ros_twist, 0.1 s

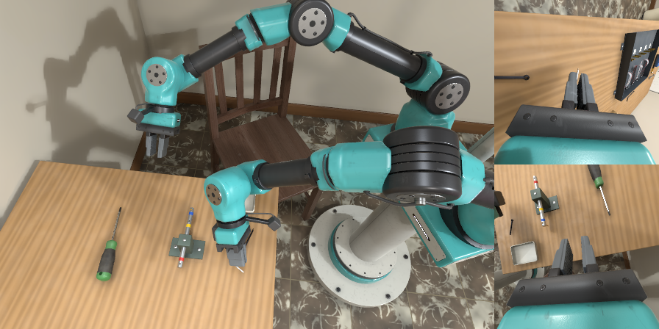R 856 -197 172, 29 62 -73, 91 -42 0, 18. L 715 97 69, 1 65 -76, 53 64 56, 5. Camera 789 298 824, -19 -51 -84, -96 27 5

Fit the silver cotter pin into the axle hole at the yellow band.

right_twist: {linear: {x: 0.000, y: 0.000, z: 0.000}, angular: {x: 0.00, y: 0.00, z: 0.00}}
right_gripper: {position: 0.018}
left_twist: {linear: {x: 0.042, y: -0.063, z: 0.038}, angular: {x: -0.11, y: -0.75, z: -0.11}}
left_gripper: {position: 0.006}
